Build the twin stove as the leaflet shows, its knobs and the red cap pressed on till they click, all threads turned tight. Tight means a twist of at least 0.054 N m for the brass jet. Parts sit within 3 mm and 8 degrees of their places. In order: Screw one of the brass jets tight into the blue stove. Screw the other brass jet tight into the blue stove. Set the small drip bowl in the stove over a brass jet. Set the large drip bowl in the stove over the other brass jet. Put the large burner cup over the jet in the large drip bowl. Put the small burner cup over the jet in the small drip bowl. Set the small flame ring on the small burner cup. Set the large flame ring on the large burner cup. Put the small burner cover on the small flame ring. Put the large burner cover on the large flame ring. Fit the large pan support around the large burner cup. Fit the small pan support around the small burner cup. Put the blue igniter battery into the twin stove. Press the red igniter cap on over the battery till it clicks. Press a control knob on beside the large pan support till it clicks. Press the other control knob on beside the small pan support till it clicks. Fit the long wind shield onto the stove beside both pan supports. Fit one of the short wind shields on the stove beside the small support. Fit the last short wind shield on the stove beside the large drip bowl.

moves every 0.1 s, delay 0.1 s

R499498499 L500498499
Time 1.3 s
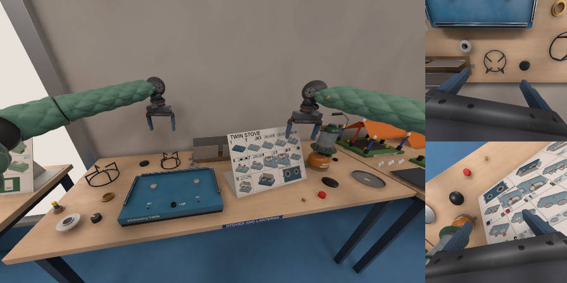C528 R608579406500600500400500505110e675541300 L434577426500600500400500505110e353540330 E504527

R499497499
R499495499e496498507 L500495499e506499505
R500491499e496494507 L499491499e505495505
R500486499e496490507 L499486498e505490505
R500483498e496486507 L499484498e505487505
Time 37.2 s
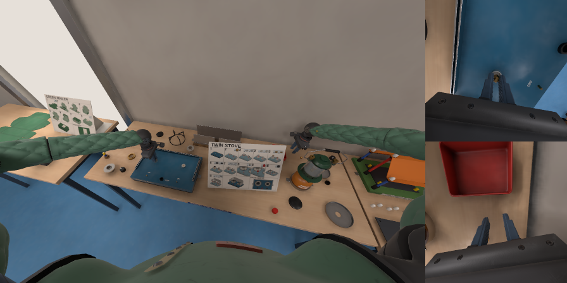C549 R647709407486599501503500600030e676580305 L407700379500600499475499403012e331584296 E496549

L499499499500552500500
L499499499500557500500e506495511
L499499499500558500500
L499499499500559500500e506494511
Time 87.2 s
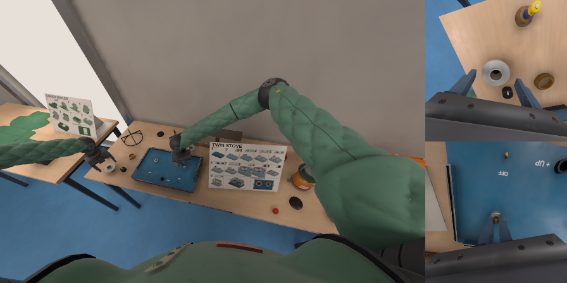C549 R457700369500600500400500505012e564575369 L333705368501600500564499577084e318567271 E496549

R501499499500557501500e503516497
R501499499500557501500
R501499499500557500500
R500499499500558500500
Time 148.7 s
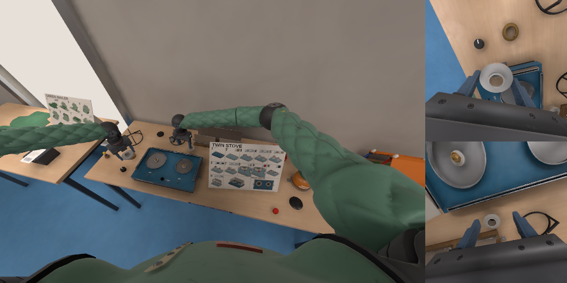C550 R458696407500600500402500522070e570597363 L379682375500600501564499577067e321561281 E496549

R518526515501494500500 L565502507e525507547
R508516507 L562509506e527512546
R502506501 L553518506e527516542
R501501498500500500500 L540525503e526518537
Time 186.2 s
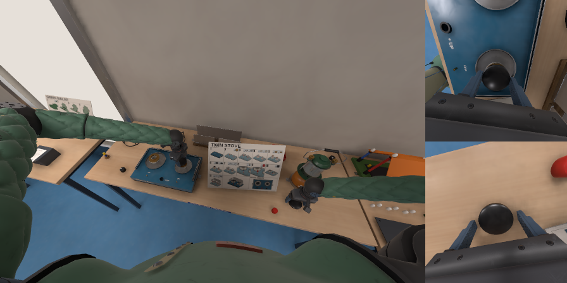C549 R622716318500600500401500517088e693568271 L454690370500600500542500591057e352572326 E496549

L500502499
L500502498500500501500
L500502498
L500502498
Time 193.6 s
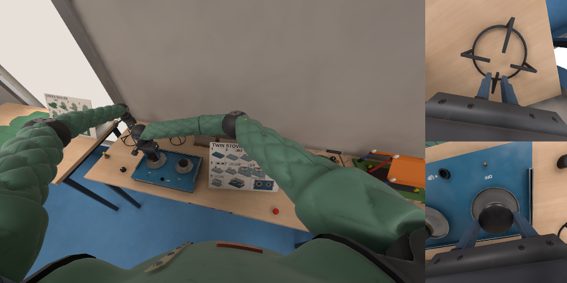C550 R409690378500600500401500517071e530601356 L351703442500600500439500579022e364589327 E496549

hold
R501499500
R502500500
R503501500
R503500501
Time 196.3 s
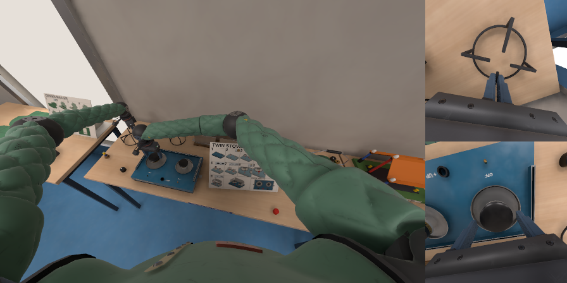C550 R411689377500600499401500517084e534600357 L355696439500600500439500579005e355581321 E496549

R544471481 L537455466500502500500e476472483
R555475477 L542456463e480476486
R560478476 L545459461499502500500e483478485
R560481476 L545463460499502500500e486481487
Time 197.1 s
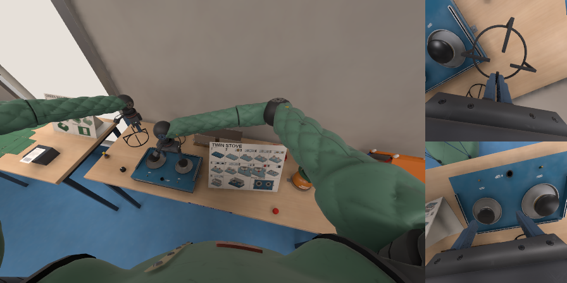C550 R452670361499600500401499517084e580590364 L387667409500600501442499581005e334560303 E496549

R560485474 L550493454499502500500e500498500
R562488475 L551505454499502500500e503504504
R562491475 L550515456499502500500e507511509
R561500475 L539529465e510518512
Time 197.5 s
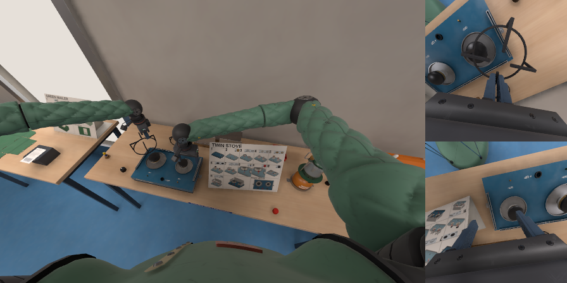C549 R474665353499600500401499517084e598587362 L405666394500600501444499583005e333559302 E496549

R560507475 L524539478e513522515
R559514475500500499500 L511539489500501499500e512522513
R559517475 L504531495e511517512
R558517475 L501514498500500500500
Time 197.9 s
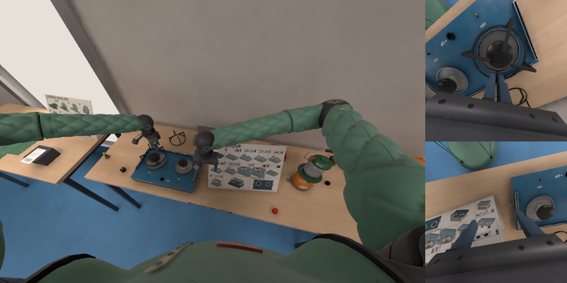C550 R500669342500600500401500517084e626587351 L416682384501600500445500584005e335567306 E496549

R560519474
R560519474
R560519474 L501497499
R557519475
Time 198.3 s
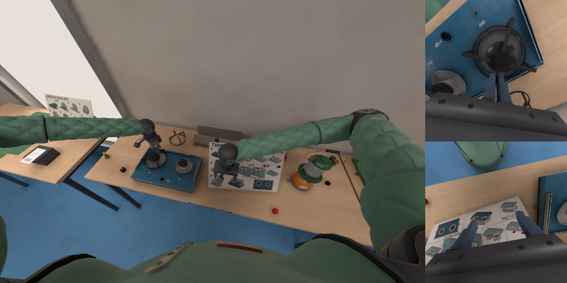C550 R522676333500600500401500517084e643588339 L416685384501600500445500584005e336567306 E496549

R558520476
R557520476e544493455
R558521475e543490453
R558521475e540489451
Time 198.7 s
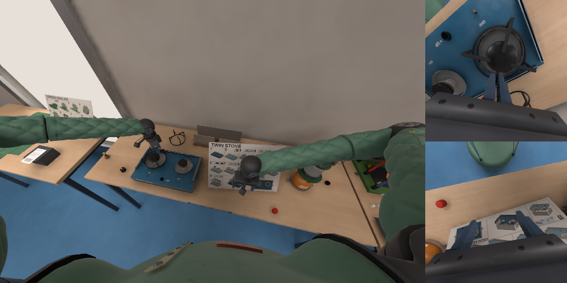C549 R545684324500600500401500517084e663587321 L415685384501600500445500584005e335568307 E496549

R558522476e537489449
R557523475e534488449
R555524476e529487452
R553525477
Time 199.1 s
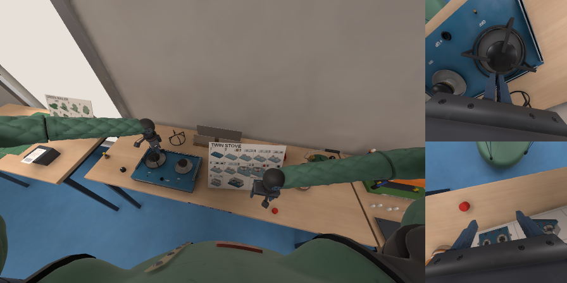C549 R568693315500600500401500517084e680582299 L415685384501600500445500584005e335568307 E496549

R548524480
R535523484
R520519491
R507512496
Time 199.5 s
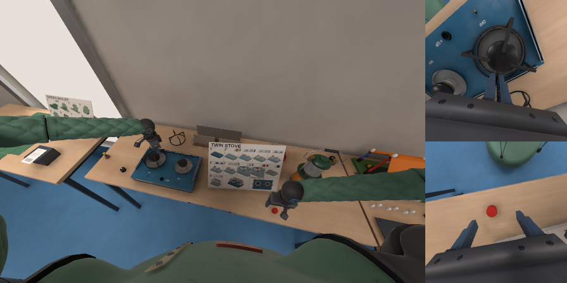C549 R588704307500600500401500517084e688578282 L415685385500600500445500584005e335568308 E496549

hold
hold
hold
hold
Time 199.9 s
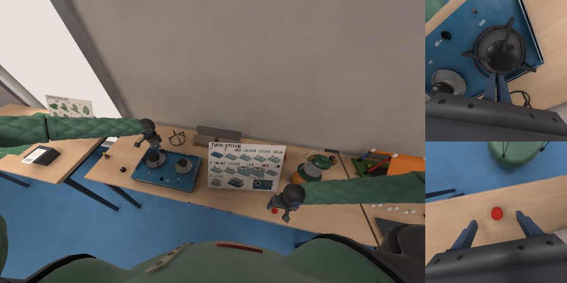C549 R590707306500600500401500517084e689578281 L415685385501600500445500584005e335568307 E496549

hold
hold
hold
hold
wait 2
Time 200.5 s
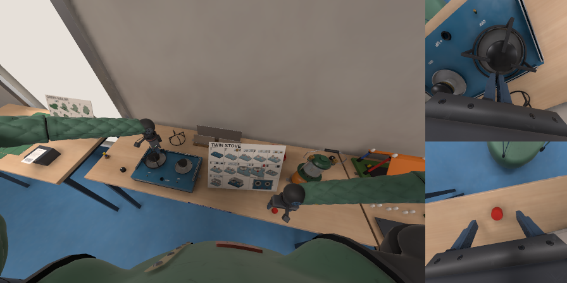C549 R590707306500600500401500517084e689578282 L415685385501600500445500584005e335568307 E496549

hold
L499500499
L498501499500500501500
L497502499
L497502499
L498503498
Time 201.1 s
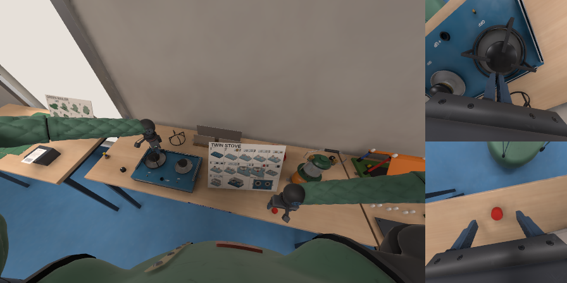C549 R590707306500600500401500517084e689578282 L414686385500600500445500584005e335568308 E496549

L499503498
L500504499
L500503499
L499503499
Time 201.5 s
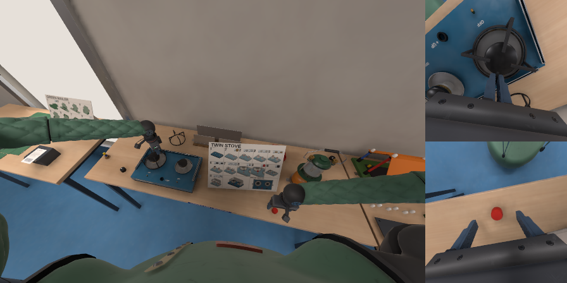C549 R590707306500600500401500517084e689578282 L414688385500600500445500584005e335569308 E496549

L499503499
L499504499
L499503499
L499501499
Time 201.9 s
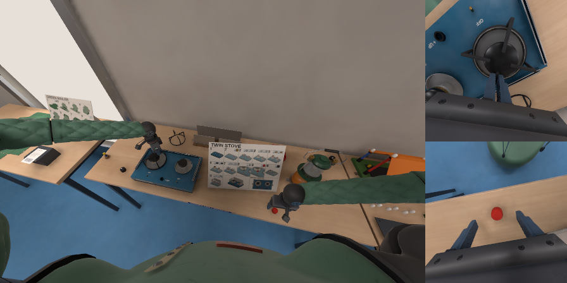C549 R590707306500600500401500517084e689578282 L414690385500600500445500584005e336571308 E496549

L499498499
hold
hold
hold
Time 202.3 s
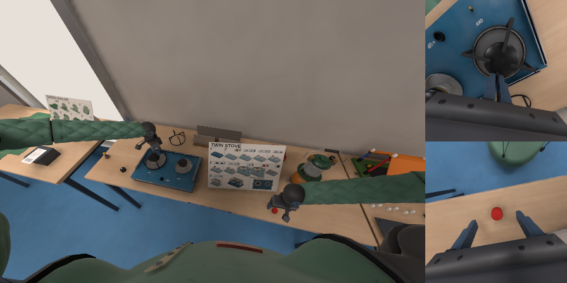C549 R590707306500600500401500517084e688578282 L414690385500600500445500584005e336571308 E496549

hold
L500498498
L500499498500500500517
hold
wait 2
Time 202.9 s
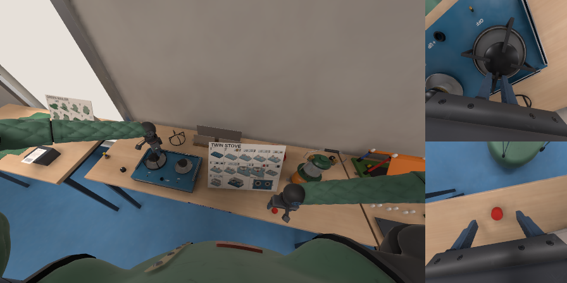C549 R590707306500600500401500517084e688578282 L414690385500600500445500584022e336571308 E496549

L499497499
L499493499
L500485502
L503474509
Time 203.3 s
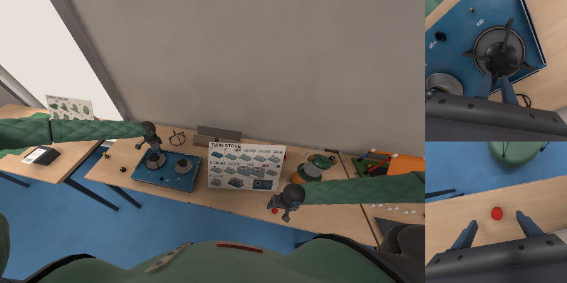C549 R590707306500600500401500517084e689578282 L414688385500600500445500584022e335570308 E496549

L509470521
L516477537e523496528
L521489550e534500539
L523500554e540506542
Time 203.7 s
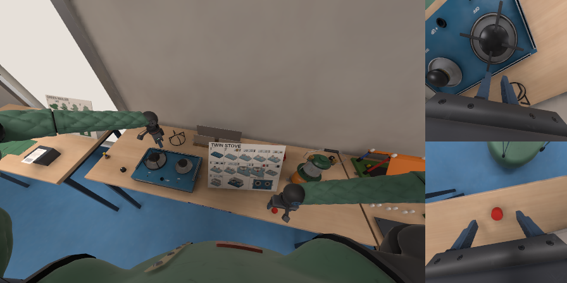C549 R590708307500600500401500517084e689578282 L420679400500600500445500584022e342567317 E496549

L523508555e544514541
L522511554e547518539
L520515552e549521536
L520519550e552525534
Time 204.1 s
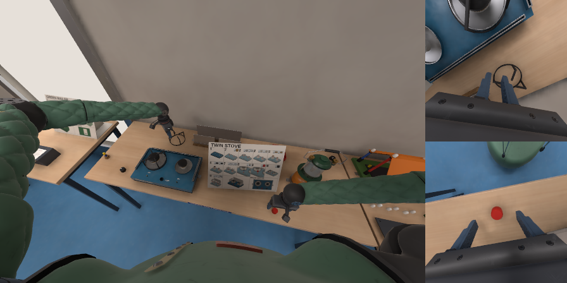C549 R590708306500600500401500517084e688578281 L429684422500600499445500584022e359572331 E496549

L519520548e555527533
L518523543e554528527
L513523534e548527521
L506520518e534523513
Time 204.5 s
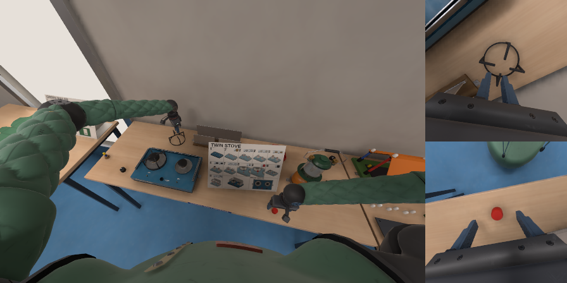C549 R589707306500600500401500517084e688578281 L436692439500600499445501584022e374579340 E496549

L501514506e521517507
hold
hold
L499498499
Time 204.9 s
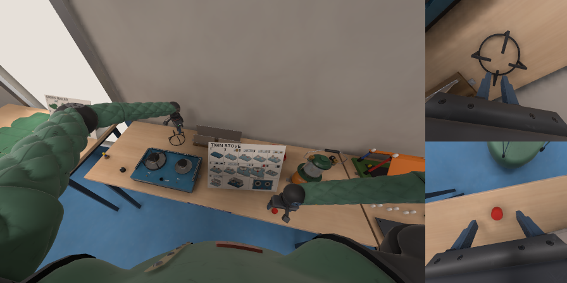C550 R589707306500600500401500517084e688578281 L437697442500600500445500584022e380584342 E496549

hold
L499503500
L498509500
L498514499
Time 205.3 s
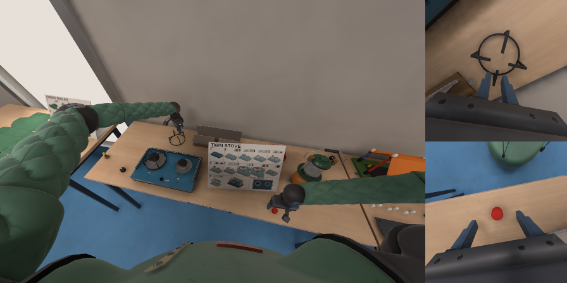C549 R589707306500600500401500517084e688578281 L437698442500600500445500584022e381584343 E496549

L498512499
L499508499
hold
hold
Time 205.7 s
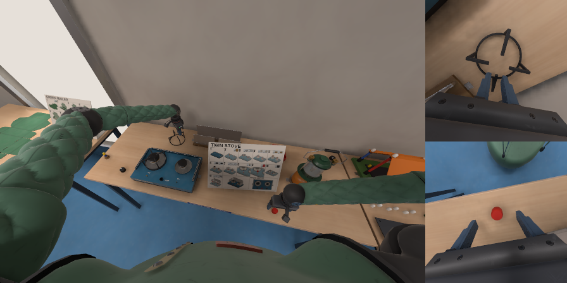C549 R589707306500600500401500517084e688578281 L437703442500600500445500584022e383588343 E496549

hold
L499498498
L499498498500500500478
hold
hold
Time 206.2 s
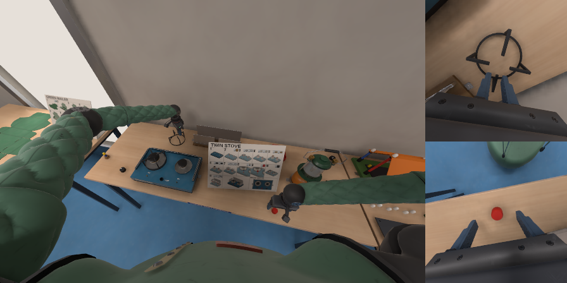C549 R589707306500600500401500517084e688578281 L437703442500600500445500584021e383588343 E496549

hold
L499498499
L499491498
L500482495
L504468486e491482500
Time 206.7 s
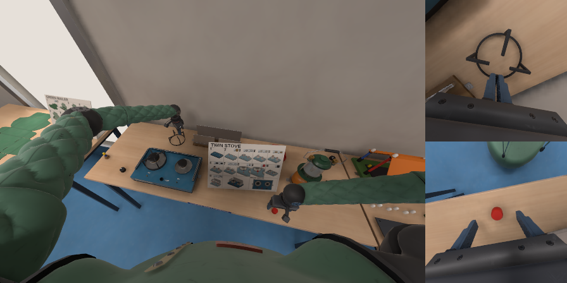C549 R589707306500600500401500517084e688578281 L437702442500600500445500584005e382588342 E496549

L507458474e482474497
L511449464e475470492
L514448456e475470491
L516453451e477473490
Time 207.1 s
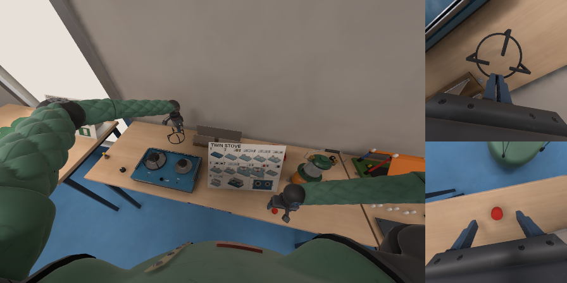C549 R589707306500600500401500517084e688578281 L441685431500600501445499584005e369573338 E496549

L518458446e479479489
L520466441e480482488
L521472438e483485489
L521483435e487491491
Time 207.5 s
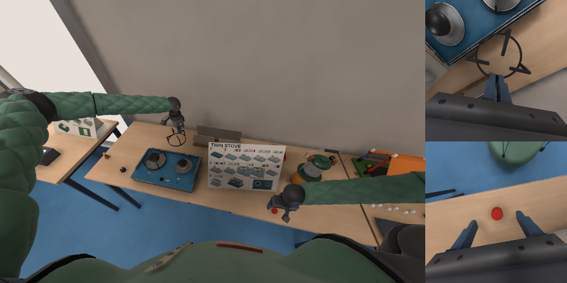C549 R589707306500600500401500517084e688578281 L447670412500600501445499584005e360565334 E496549

L521490435e491497493
L522505434e496507496
L520517438e499514498
L515533453e505522502
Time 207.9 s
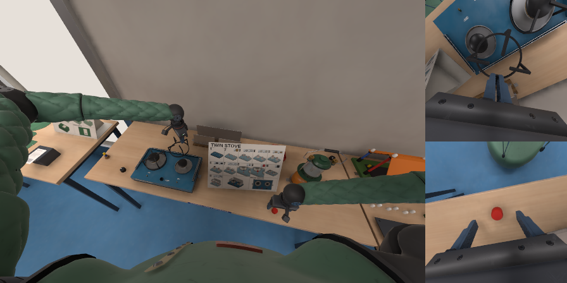C549 R589708306500600500401500517084e688578282 L458668384500600501445499584005e354564329 E496549

L509542472e510526505
L503538488e512524506
L500528495e509519504
L499513499e506510503
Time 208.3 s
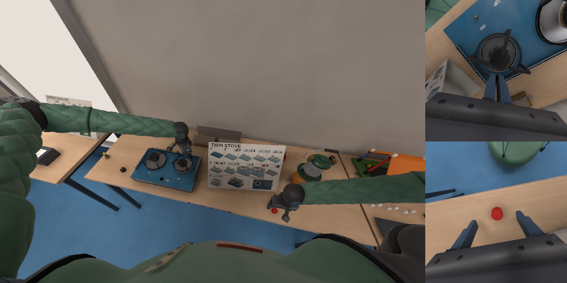C549 R589707306500600500401500517084e688578282 L461682374500600500445500584005e356571330 E496549

hold
hold
hold
hold
